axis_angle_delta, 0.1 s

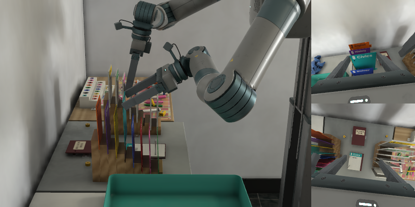R 554 -46 255, 22 0 -98, -3 -100 0, 128. L 552 176 268, 86 -1 -50, -1 -100 0, 104. Base. Camera 479 1567 760, -1 -94 -34, -100 1 1

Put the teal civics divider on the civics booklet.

right position: -0.3 -6.2 1.0; rotation: -0.06 -1.00 0.02 10.5
left position: 0.2 -6.0 -0.1; rotation: 0.01 1.00 0.02 2.6; gripper: 9.6
base: 0.0 0.0 0.0
